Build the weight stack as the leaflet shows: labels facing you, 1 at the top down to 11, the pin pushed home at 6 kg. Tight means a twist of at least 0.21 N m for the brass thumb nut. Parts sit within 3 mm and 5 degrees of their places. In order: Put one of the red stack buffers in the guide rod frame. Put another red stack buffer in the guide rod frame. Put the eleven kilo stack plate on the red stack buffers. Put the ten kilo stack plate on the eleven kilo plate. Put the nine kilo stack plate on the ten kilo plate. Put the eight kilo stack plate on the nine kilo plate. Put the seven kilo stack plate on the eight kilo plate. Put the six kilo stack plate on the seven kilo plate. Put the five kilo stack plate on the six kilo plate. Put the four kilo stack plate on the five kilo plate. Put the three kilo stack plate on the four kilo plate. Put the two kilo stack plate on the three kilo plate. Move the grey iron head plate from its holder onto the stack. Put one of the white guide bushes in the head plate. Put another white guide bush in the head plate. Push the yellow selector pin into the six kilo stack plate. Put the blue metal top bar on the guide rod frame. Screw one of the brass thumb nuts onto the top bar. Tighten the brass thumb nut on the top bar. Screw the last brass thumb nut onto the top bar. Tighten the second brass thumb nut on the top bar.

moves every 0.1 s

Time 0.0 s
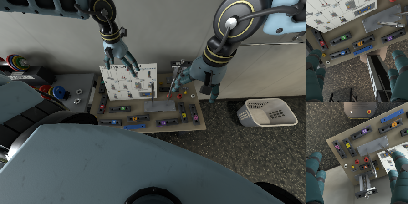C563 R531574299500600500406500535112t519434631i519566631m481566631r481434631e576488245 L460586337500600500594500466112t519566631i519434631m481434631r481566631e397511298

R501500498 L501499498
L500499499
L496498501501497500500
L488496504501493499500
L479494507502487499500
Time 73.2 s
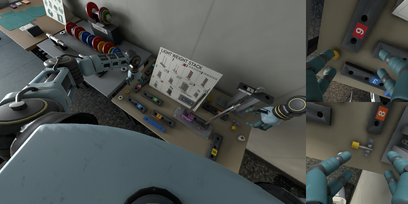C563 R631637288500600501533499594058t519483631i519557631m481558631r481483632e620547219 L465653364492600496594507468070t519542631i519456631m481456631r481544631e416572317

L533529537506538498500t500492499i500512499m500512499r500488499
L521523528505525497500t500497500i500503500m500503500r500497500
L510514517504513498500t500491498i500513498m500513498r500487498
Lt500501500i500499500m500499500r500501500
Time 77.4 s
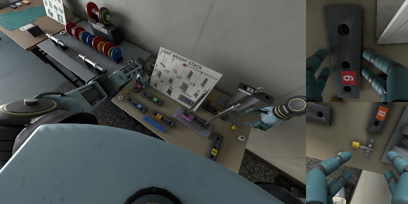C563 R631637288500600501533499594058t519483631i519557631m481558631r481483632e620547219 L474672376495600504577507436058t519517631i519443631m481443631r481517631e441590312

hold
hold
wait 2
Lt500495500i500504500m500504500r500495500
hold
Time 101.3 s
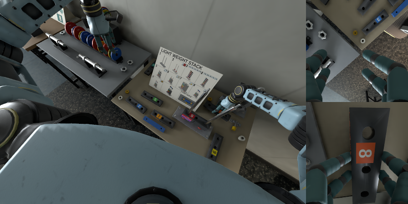C564 R610664318496600495432494427043t519486629i519545631m481545631r481485631e603567257 L445576356499600501516501401058t519517631i519443631m481443631r481517631e390541305

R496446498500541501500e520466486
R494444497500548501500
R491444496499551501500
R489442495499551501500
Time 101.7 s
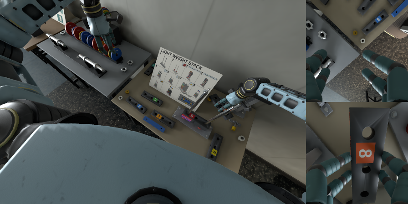C564 R608647317494600498405494471043t519486629i519545631m481545631r481485631e610556251 L445577356500600501516501401058t519517631i519443631m481443631r481517631e390541305

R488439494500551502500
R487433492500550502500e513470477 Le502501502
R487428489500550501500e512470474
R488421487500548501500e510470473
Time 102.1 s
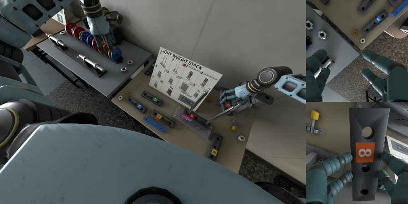C564 R605626315494600502404493527041t519487629i519544631m481542632r481487630e615546243 L445576356499600500516501401058t519517631i519443631m481443631r481517631e390541305

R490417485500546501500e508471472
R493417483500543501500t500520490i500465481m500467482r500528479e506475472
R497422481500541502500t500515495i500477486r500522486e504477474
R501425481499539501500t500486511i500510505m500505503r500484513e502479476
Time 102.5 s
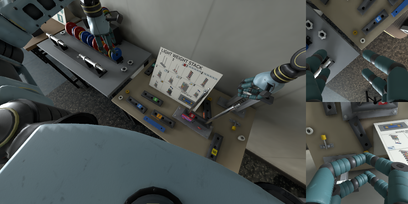C563 R603599310495600507428492569000t519507622i519515628m481518629r481511621e618537233 L445576356500600501516501401058t519517631i519443631m481443631r481517631e391541306

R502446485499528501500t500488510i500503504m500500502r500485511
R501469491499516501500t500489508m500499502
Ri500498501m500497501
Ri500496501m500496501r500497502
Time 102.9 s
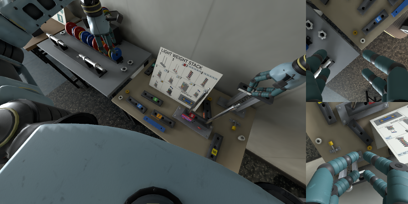C563 R603588308495600507443492582006t519495631i519517631m481518631r481497630e618534228 L445576357500600501516501401058t519517631i519443631m481443631r481517631e391541306

Ri500495500m500496500
Rt500496500i500495500m500494500r500495500
R499505499500498500500t500481500i500508500m500508500r500481500
R499513500500495500500t500470500i500522500m500521500r500469500
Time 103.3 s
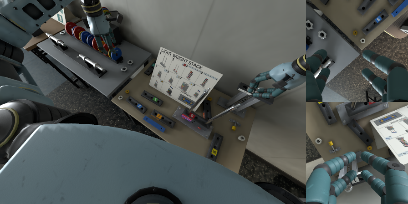C563 R603589308495600507443492582015t519486631i519516631m481517631r481487631e618534228 L445576356500600501516501401058t519517631i519443631m481443631r481517631e391541306

R498529502499490500500t500472500i500523500m500523500r500471500
R497544504499487500500t500483500
R495556505499484500500
R493561505499483500500e497513521
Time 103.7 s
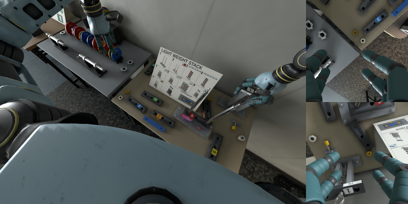C563 R602604309494600504431493572057t519463631i519536631m481536631r481464631e618537231 L445576357500600501516501401058t519517631i519443631m481443631r481517631e391541306

R491563505499482499500m500501500r500499500
R489563504499481499500
R487563504499480499500
R486563504498480499500
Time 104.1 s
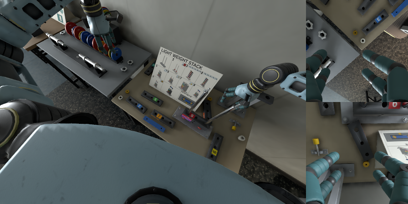C563 R599625311494600501417495556057t519463631i519536631m481537631r481463631e617542239 L445576356500600501516501401058t519517631i519443631m481443631r481517631e391541305

R486563503498479499500
R486563502499479499500e487524529
R488563501499479499500e485526528
R490562501500480499500e483528528
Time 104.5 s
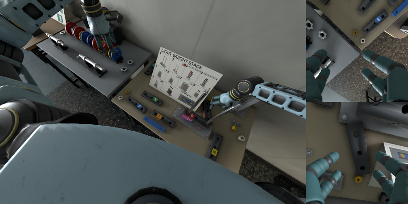C563 R594646312496600497406497535057t519463631i519537631m481537631r481463631e613550248 L445576356500600501516501401058t519517631i519443631m481443631r481517631e391541305

R493555500500483499500
R495544500500486499500
R498529499500491499500
hold
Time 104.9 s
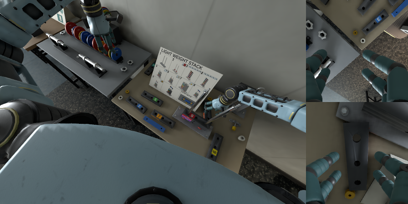C563 R593660312497600495402498520058t519463631i519537631m481537631r481463631e608558255 L445576356500600501516501401058t519517631i519443631m481443631r481517631e391541305

hold
hold
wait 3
R501500500
hold
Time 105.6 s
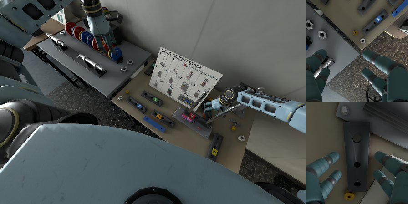C563 R593661312497600496402498520058t519463631i519537631m481537631r481463631e608559255 L445576356500600501516501401058t519517631i519443631m481443631r481517631e391541305

hold
hold
R499507499
R499514498
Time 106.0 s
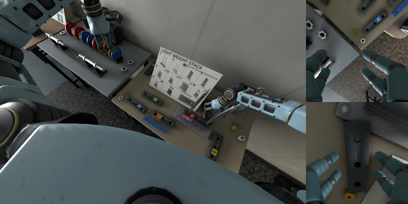C563 R593662313497600496402498520058t519463631i519537631m481537631r481463631e608560255 L445576356500600501516501401058t519517631i519443631m481443631r481517631e391541305

R498520498
R499521498
R499519499
R500517499
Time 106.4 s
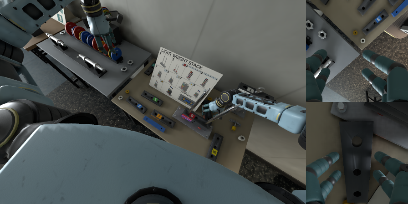C563 R593669312497600495402498520058t519463631i519537631m481537631r481463631e605564257 L445576356500600501516501401058t519517631i519443631m481443631r481517631e391541305

R500511499
hold
hold
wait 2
Rt500511500i500490500m500489500r500511500
